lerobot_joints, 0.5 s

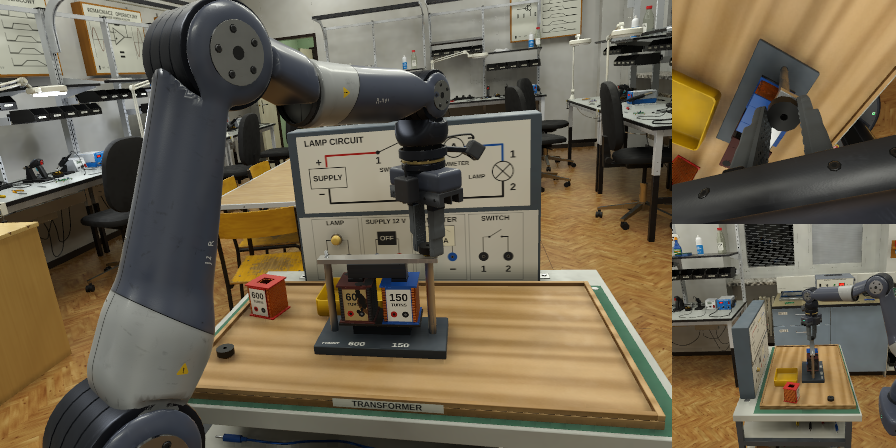R joints 23 30 67 0 84 -166, 508 -189 1038, 1 0 -100, -60 -80 0, 27. Torso joints 440. Camera -216 -352 1294, 88 38 -27, 37 -92 -10
{"j1.pos": 23.0, "j2.pos": 29.5, "j3.pos": 66.5, "j4.pos": 0.1, "j5.pos": 83.6, "j6.pos": -166.4, "grip.pos": 25, "t1.pos": 439.9}

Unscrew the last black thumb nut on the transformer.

{"j1.pos": 22.9, "j2.pos": 29.7, "j3.pos": 66.2, "j4.pos": 0.0, "j5.pos": 84.0, "j6.pos": -163.6, "grip.pos": 38, "t1.pos": 439.9}
